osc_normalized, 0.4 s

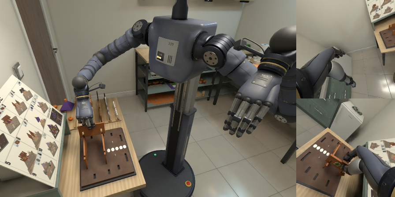R 491 -133 160, 0 0 -100, 38 92 0, 2, tips 15 37 124, 23 55 125, 7 54 125, -10 43 56, -22 41 51. L 288 426 448, 0 0 -100, -100 0 0, 96, tips 15 12 123, 21 -106 124, 4 -106 125, -13 -107 122, -28 -104 102. Base. Camera 720 514 731, -58 -61 -54, -73 68 3

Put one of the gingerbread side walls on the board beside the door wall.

[0.000, 0.002, -0.067, 0.000, 0.000, 0.000, 1.00, 0.000, 0.000, 0.000, 0.000, 0.000, 0.000, 0.000, 0.000, 0.000, 0.000, 0.000, 0.000, 0.000, 0.000, 0.000, 0.000, 0.000, 0.000, 0.000, 0.000, 0.000, -1.00, 0.000, 0.000, 0.000, 0.000, 0.000, 0.000, 0.000, 0.000, 0.000, 0.000, 0.000, 0.000, 0.000, 0.000, 0.000, 0.000, 0.000, 0.000]
